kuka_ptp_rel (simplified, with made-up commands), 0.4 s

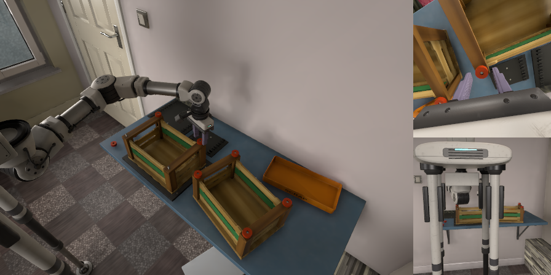R joints -17 97 85 83 83 96 124, 764 -246 174, 0 0 -100, 19 98 0, 46. Torso joints 618. Base. Camera 243 -721 873, 54 46 -70, 65 -76 1

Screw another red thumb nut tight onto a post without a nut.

PTP_REL {A1 -9.97, A2 2.95, A3 -2.91, A4 7.75, A5 -3.66, A6 1.68, A7 -17.62}
GRIP(46.1)
